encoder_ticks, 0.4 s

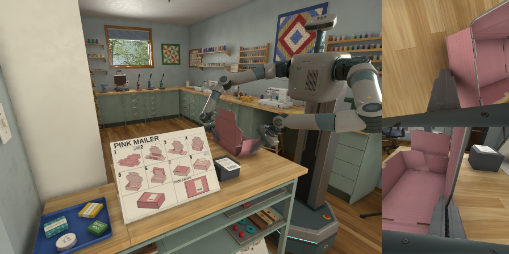R joints 75 43 -131 66 -163 -58 43, 617 -232 50, 7 92 -37, 100 -7 -1, 3. L joints 62 38 -91 108 -118 47 72, 560 35 52, 17 -52 -84, -6 -85 52, 0. Torso joints 818. Base. Camera 1344 823 544, -41 -86 -30, -90 44 -1
2901,2543,557,2798,199,1391,2534,3,2752,2477,1015,3274,709,2580,2868,0,818,0,0,2048

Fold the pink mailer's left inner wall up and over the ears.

2925,2544,540,2826,184,1432,2546,0,2775,2423,1020,3294,668,2665,2944,0,818,0,0,2048
